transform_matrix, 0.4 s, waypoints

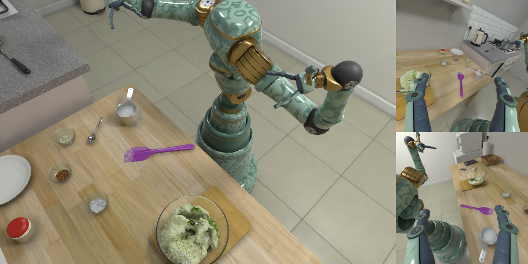R 381 -102 397, -17 89 -42, 98 13 -12, 83, tips 0 -49 96, 0 49 97. L 122 351 407, 90 -36 -26, -31 -93 21, 83, tips 0 50 96, 0 -49 97. Camera 503 723 890, -25 -54 -80, -92 40 2
right matrix: 0.050 0.985 -0.166 0.381 0.435 0.128 0.891 -0.102 0.899 -0.116 -0.422 0.397; gripper: 0.083; thumb: 0.000 -0.049 0.096; index: 0.000 0.049 0.097
left matrix: 0.314 -0.315 0.896 0.122 0.104 -0.926 -0.362 0.351 0.944 0.207 -0.258 0.407; gripper: 0.083; thumb: 0.000 0.050 0.096; index: 0.000 -0.049 0.097

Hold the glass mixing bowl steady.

right matrix: 0.050 0.985 -0.166 0.382 0.435 0.128 0.891 -0.103 0.899 -0.116 -0.422 0.386
left matrix: 0.314 -0.315 0.896 0.123 0.104 -0.926 -0.362 0.351 0.944 0.207 -0.258 0.398
